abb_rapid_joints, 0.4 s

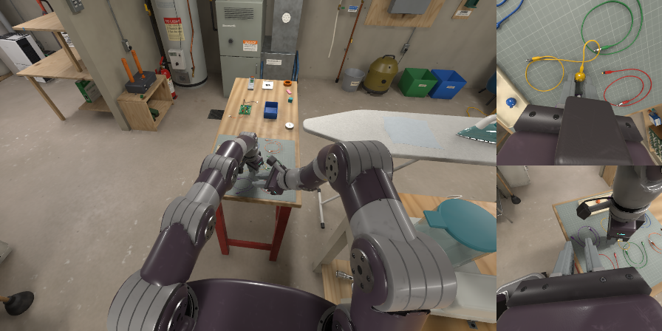R joints -10 27 43 84 104 40 17, 518 35 138, 35 70 -62, 94 -28 22, 24. L joints -10 82 3 35 6 50 -28, 662 66 21, 17 -11 -98, -57 -82 -1, 18. Torso joints 771. Camera 22 10 792, 65 8 -75, 13 -99 0
T_ROB_R: MoveAbsJ [-10.3,26.6,43.4,83.8,103.7,39.9,16.9], vmax, fine, tool0;
T_ROB_R: g_MoveTo 23.7;
T_ROB_L: MoveAbsJ [-10.0,81.6,3.4,34.7,5.5,49.6,-28.1], vmax, fine, tool0;
T_ROB_L: g_MoveTo 18.5;
Set_torso [771.0];

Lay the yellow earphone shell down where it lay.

T_ROB_L: MoveAbsJ [-10.1,82.7,3.1,33.9,5.5,49.4,-28.0], vmax, fine, tool0;
T_ROB_L: g_MoveTo 0.4;
